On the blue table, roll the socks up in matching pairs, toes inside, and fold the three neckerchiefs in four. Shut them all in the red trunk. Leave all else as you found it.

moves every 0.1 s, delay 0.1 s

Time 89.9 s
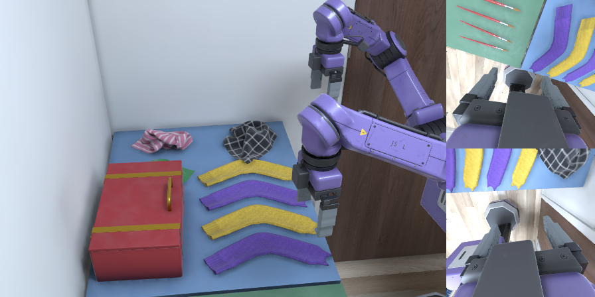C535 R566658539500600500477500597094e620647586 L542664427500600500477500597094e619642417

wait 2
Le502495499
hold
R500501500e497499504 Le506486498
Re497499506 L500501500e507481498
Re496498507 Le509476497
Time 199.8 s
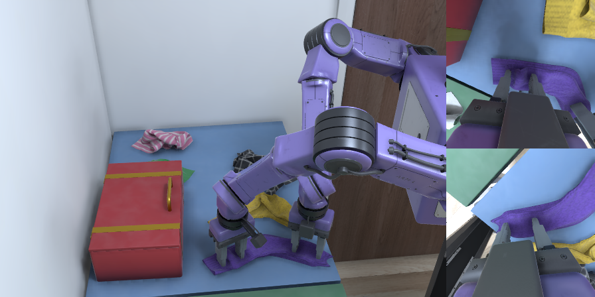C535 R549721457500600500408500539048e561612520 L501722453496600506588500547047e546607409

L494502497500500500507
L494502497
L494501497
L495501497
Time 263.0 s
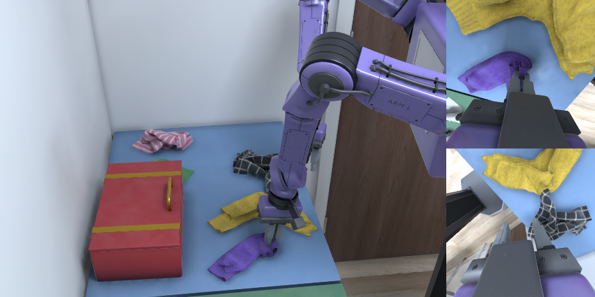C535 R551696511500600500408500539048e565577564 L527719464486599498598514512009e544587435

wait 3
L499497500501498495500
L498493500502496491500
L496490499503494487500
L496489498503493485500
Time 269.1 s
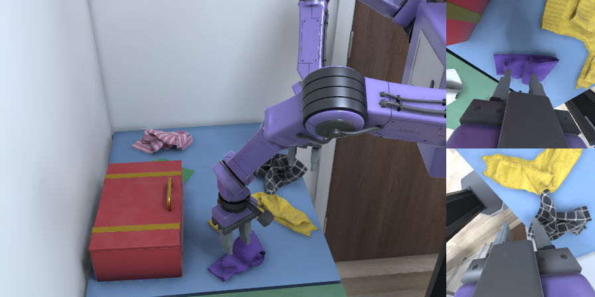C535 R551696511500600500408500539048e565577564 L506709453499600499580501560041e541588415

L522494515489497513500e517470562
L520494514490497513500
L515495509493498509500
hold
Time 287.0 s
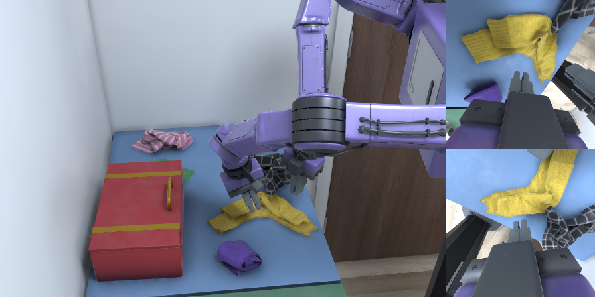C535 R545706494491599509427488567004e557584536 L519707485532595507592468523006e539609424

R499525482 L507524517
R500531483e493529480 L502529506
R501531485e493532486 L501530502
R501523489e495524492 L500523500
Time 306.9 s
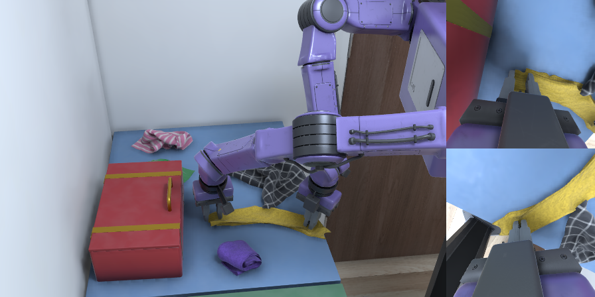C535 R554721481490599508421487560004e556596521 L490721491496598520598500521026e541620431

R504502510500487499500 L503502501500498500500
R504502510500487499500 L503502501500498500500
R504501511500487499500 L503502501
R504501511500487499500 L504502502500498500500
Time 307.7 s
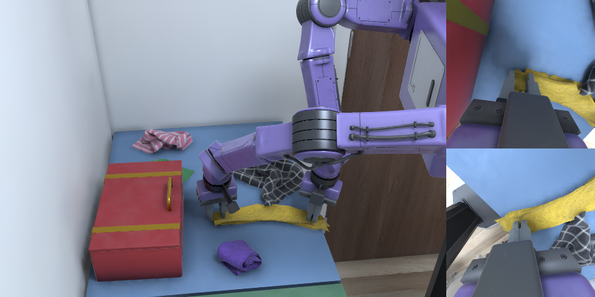C535 R556722487490599504406489533004e556593526 L493721492495598520597500526026e541618430

R503501509500489499500 L503502501
R502501506
R501502504500496500500
hold
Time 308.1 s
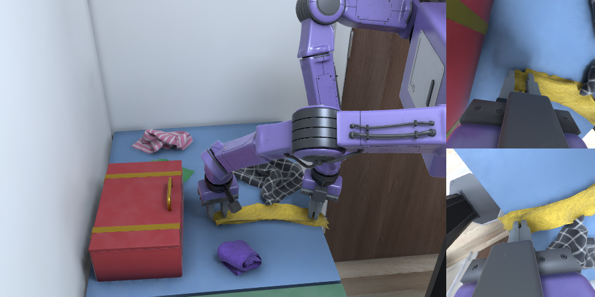C535 R557722489490599503404490525004e555593527 L493721492495598520596500527026e541617430

hold
hold
R500487501501499503516e500494510 L501485500500499500500
R501475501502498507522e502486511 L501470498500499501503
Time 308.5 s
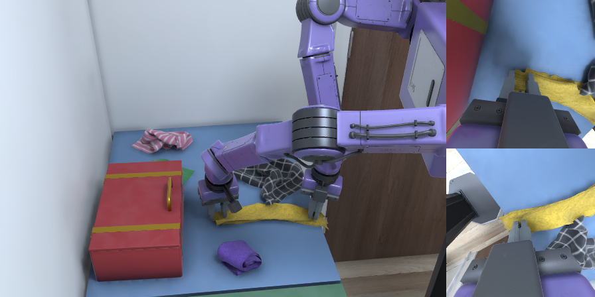C535 R557721490489599503404489524009e555593528 L493721492495598520596500527026e540617430

R502475500503497511500e502487506 L505464485
R505485499503497513506e501497498 L511469470
R507496498503497513500e498510497 L516476457501500500500
R507501496502498513506e496519498 L518481451502500500504
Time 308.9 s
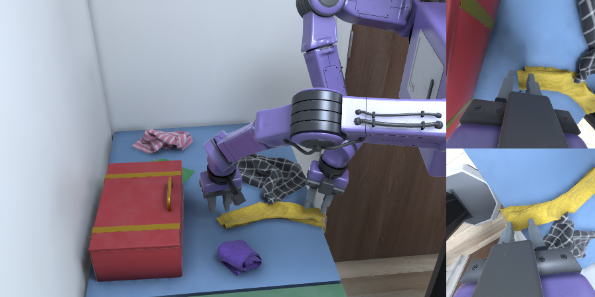C535 R559715490477597505405476520032e556591529 L496711485493598520596501528029e539604422

R506503497502498513500e495525501 L518482449
R506503497502498513506e495526501 L519483450
R508504498502498513500e496529499 L519483450501500500500
R508503498502498513506e497529498 L519483450502500500505
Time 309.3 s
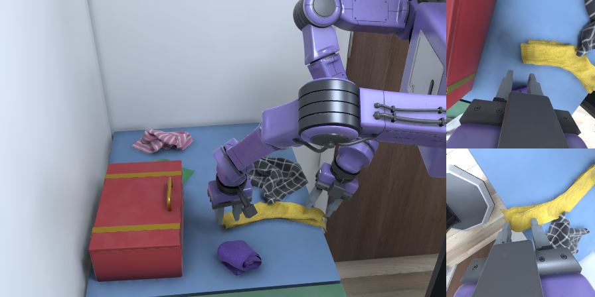C535 R560716489463593507409463518044e554598529 L501705469493597522596501528033e540593408

R508503498502498513500e499531495 L519483449
R508503498503498513506e499531496 L519483449
R508503498503498513500e500532496 L519483450501500500500
R508503498503498513500e501533496 L518484453501500500500
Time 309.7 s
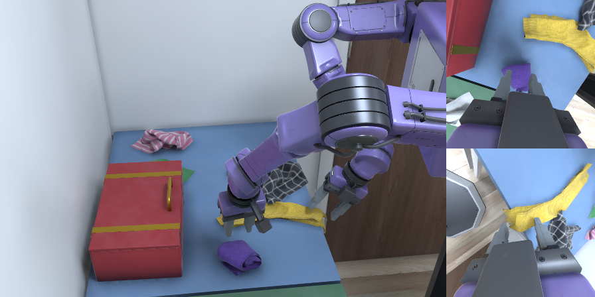C535 R563717488451587509415450515056e554608528 L507699453492597524596501528038e546585393

Re502524496 L513488466
L508494481501500499503
R501500500500499502500 L503498492
hold
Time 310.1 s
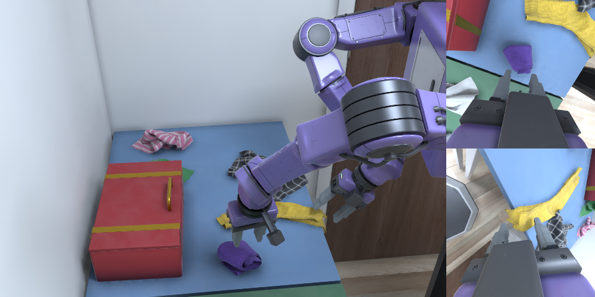C535 R564717488444582509419443513056e554614527 L511696444492596525596500528041e550582385

hold
R500500500
hold
hold
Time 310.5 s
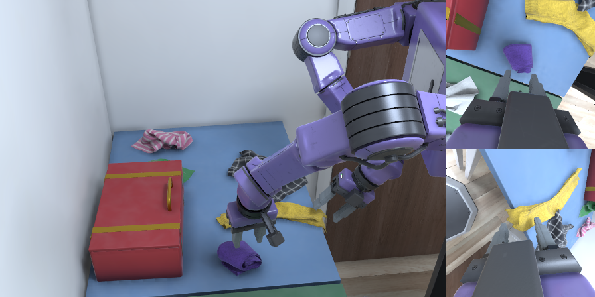C535 R564718488444582509419443512056e554614527 L511696444493596525596500528041e550583384

R500507499500501501507e501514504
R501514499500502501514e502525509
R502519498501503501500e504531506
R502520498501503501500
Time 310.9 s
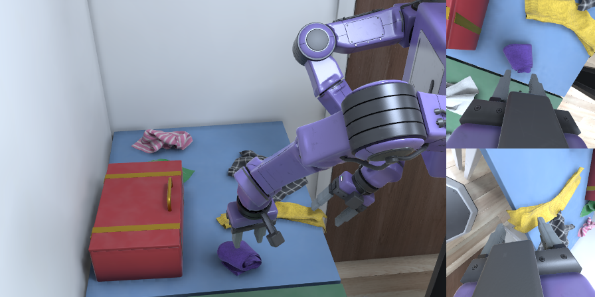C535 R565721488443582510420442514070e555620529 L511696444493596525596500528041e550583384

R502515498
R501508499500501501500
hold
hold
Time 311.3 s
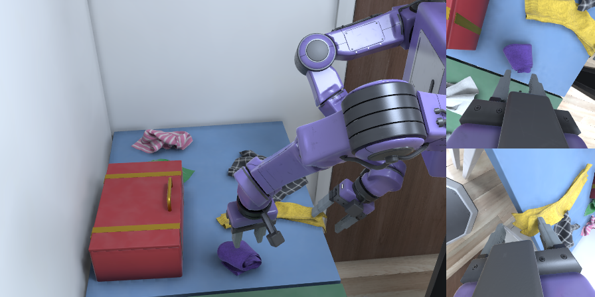C535 R565724487442581511421441515070e556624528 L511696444493596525596500528041e550583384

hold
R500501500
R500503500
R500505500
R500506500
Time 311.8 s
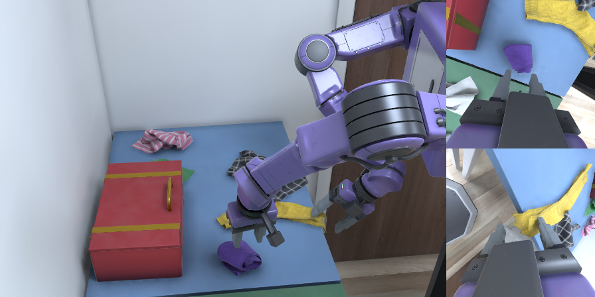C535 R565725487442581511421441515070e556624528 L511696444493596525596500528041e550583384

R500507500
R500507500
R501507500
hold
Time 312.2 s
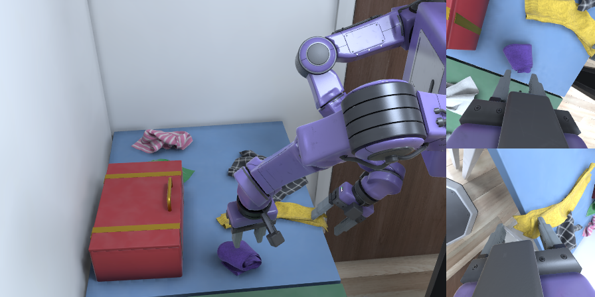C535 R565727487442581511421441515071e556626527 L511696444493596525596500528041e550583384

R500500500
hold
hold
hold
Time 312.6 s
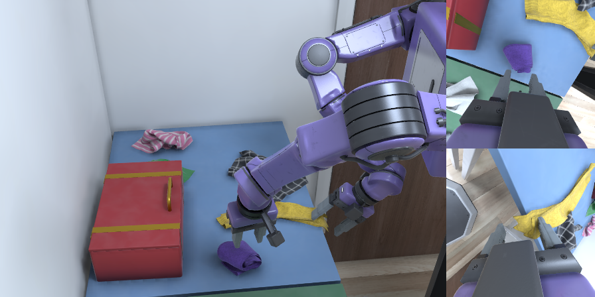C535 R565727487442580511421441515071e556626527 L511696444493596525596500528041e550583384

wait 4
R498500501
R495501501500501500497
R493501501500501501497
R491501502
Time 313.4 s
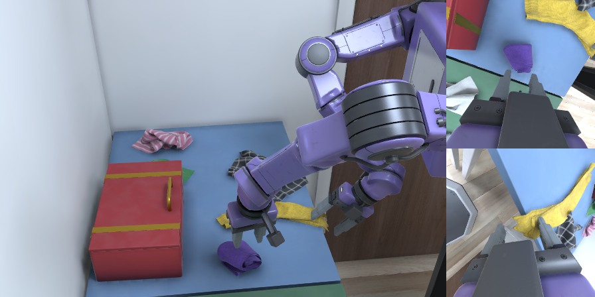C535 R564727487442581512421441515068e556625527 L511696444493596525596500528041e550583384

R491501502500500502500
R491501502
hold
R496501501
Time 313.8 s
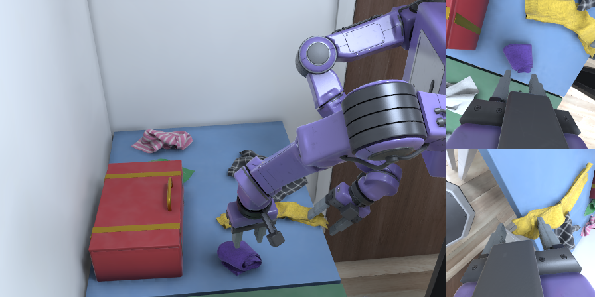C535 R562727488440579512422439515068e556625528 L511696444493596525596500528041e550583384

hold
hold
hold
R499501501500500500490
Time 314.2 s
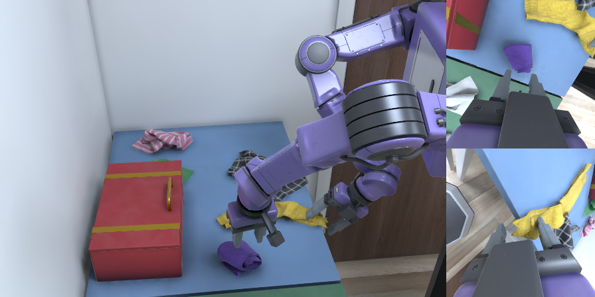C535 R561727488440579512422439515068e556625528 L511696444493596525596500528041e550583384

R498500501500500499500
R500500500500500500500
R500501500500500499500
hold
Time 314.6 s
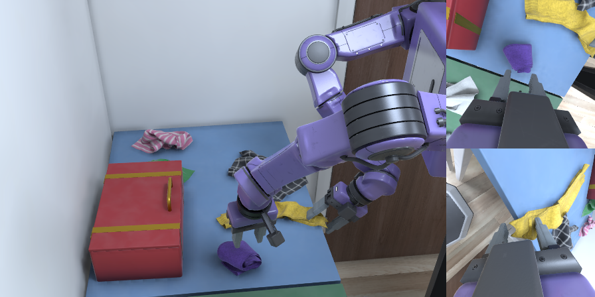C535 R560727488439579512423438515058e556624527 L511696444493596525596500528041e550583384

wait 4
R500501501499500498500
R499500501499500497496
R498499501
R497499501500500497493
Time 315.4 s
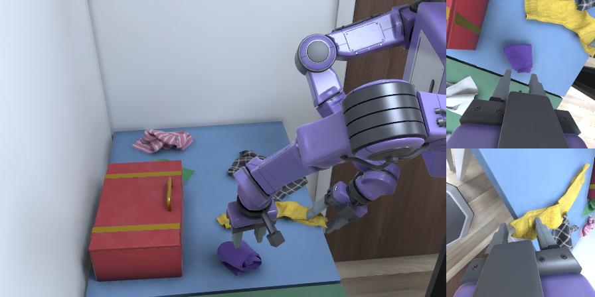C535 R560726488440579512422439515057e556624528 L511696444493596525596500528041e550583384

R497499501500500497500
R498499501499500496495
R498499501498500492500
R499499501498500488496
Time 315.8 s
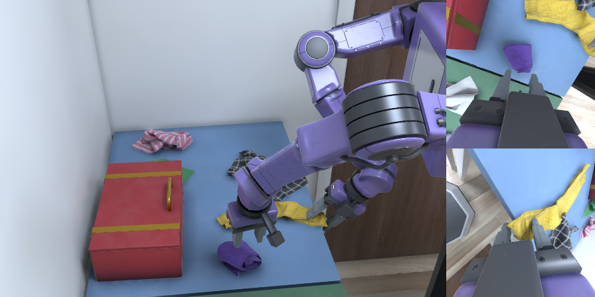C535 R559725488443581511420442516046e555621530 L511696444493596525596500528041e550583384

R498498501497500485500
R499498501497500483496
R499498501497500482500
R500498500497500482497e499489525
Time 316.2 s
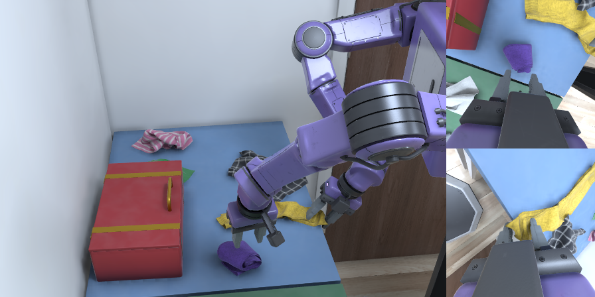C535 R559724488455589509413454517039e554616536 L511696444493596525596500528041e550583384

R499498500496500482500
R499499500496500481500
R499499501496500481500
R499498501496500481496
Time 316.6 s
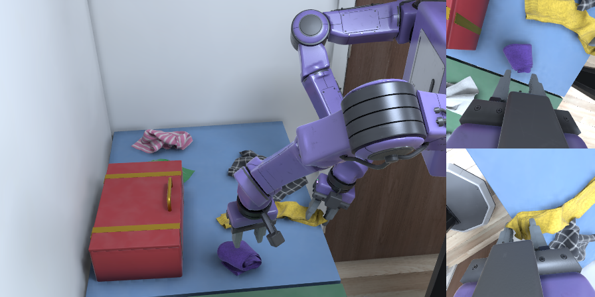C535 R559723488473596506406473518036e554613544 L511696444493596525596500528041e550582385

R499498500496501482500
R499499500496501482500
R498499500497500486500
R497499501498500491492
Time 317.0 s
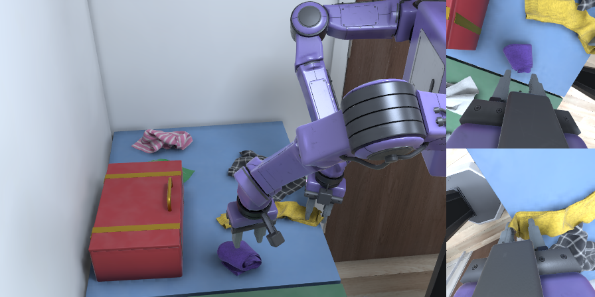C535 R559722488492600502402492519032e554611549 L511696444493596525596500528041e550582385

R495500501499500495500
R495501501499500496494
R495501501
R496501501499500497494
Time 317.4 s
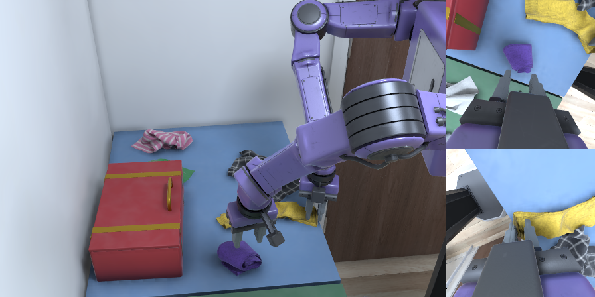C535 R557722488498600500402498519018e554611551 L511696444493596525596500528041e550582385

R495501501e501504505
R496501501500500498500
R496501501500500498500
hold
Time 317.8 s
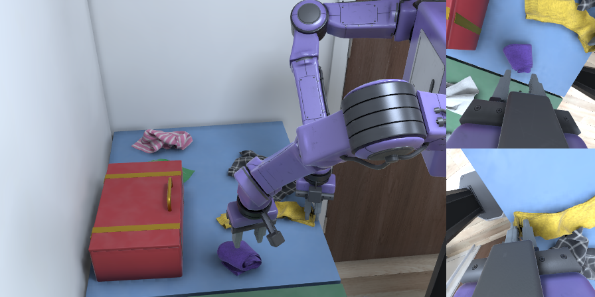C535 R556722489501600500402501519013e555611552 L511696444493596525596500528041e550583384

hold
R499501501500500500496
hold
hold
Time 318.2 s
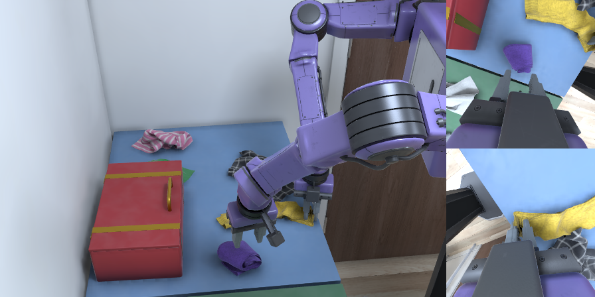C535 R555722489502600500402502519009e555611552 L511696444493596525596500528041e550583384

hold
R499501500500500500491
hold
hold
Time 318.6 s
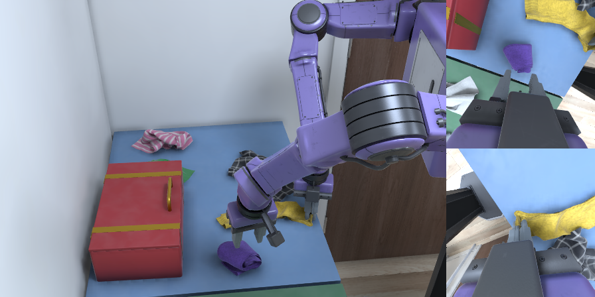C535 R555722489502600500402502519005e555611552 L511696444493596525596500528041e550583384

hold
hold
hold
hold
hold
hold
hold
R500501501
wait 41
R499498501499500494500
R499494501498500489500
R498490501497500484500
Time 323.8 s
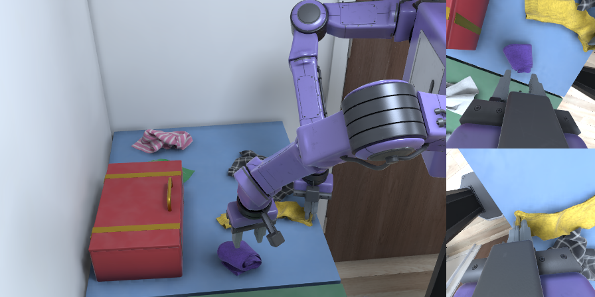C535 R555721489504600499402504519005e555611553 L511696444493596525596500528041e550583384

R497489501497500482500
R496490500496500480500
R495493500496500480500e504517509
R494494500495500479500e504521506
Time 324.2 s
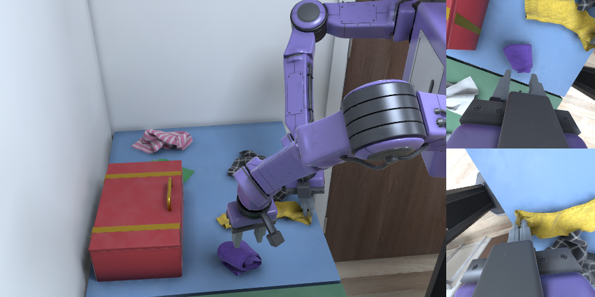C535 R554718489523597496405524519005e556614557 L511696444493596525596500528041e550583384

R494495501495500479500e503522501
R493495502496500479500e503521498
R493496502496500479500
R493498501496500480500
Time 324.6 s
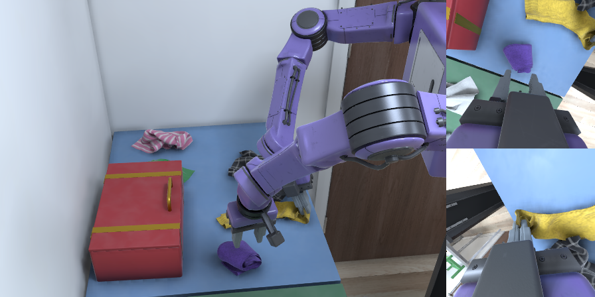C535 R552717490545589492413546517005e557621557 L511696444493596525596500528041e550583384

R494501500495500480500
R494503500496500481500
R493504501496500481500
R493504501496500482500
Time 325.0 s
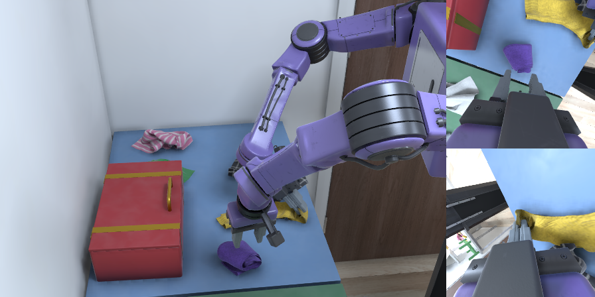C535 R550717490561578488423562515005e557627553 L511696444493596525596500528041e550583384

R493504501497500483500
R495503501498500488500
R497502501499500493500
hold
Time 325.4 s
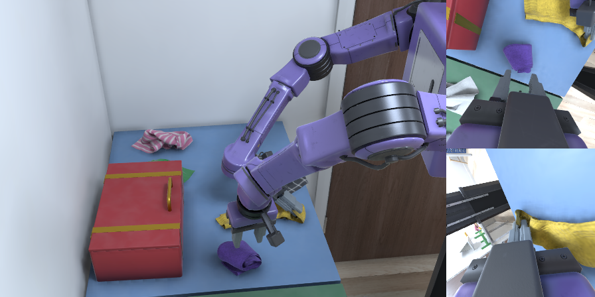C535 R548718490575564486437577513005e559635543 L510696444493596525596500528041e550583384

hold
hold
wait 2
R501499500
R502497500500500500510
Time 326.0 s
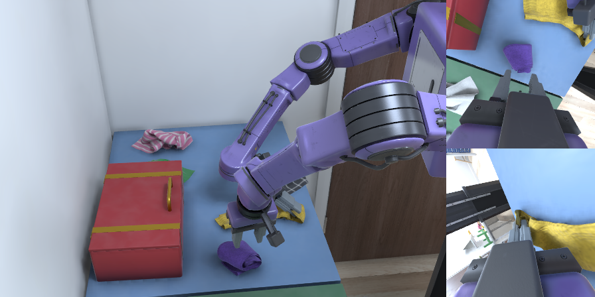C535 R547718490576563486438578512005e559635542 L511696444493596525596500528041e550583384

R502496500500500500504
R501496500500500500511
R495497501500500501500
R489497502500500502505
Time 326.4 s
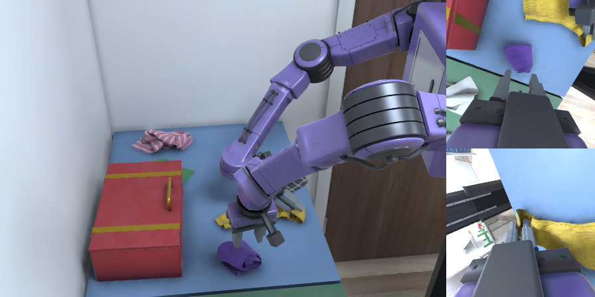C535 R548717491576563486438577512015e558634543 L511696444493596525596500528041e550583384

R484497503500500504500
R482497503501500504500
R482497503501500504500
R483497503501500505503
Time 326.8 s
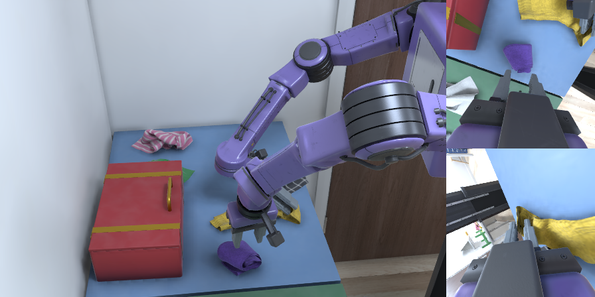C535 R542716491574566486435575513017e558633542 L511696444493596525596500528041e550583384

R486495503502500510500e497489511
R490494502503500515503
R494491501504500519500
R496490501504500521504
